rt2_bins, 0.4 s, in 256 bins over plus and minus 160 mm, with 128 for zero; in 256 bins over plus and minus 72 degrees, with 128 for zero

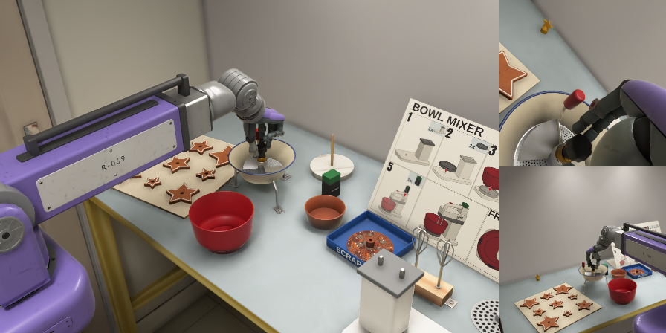R 674 40 988, -1 -1 -100, 96 29 -1, 32, tips 15 24 122, 23 71 123, 6 70 123, -9 32 78, -18 32 70. Base. Camera -107 -759 1683, 57 61 -56, 71 -71 -5

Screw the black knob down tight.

0 129 128 129 128 127 206 169 128 128 128 128 128 128 128 128 128 128 128 128 128 128 128 128 128 128
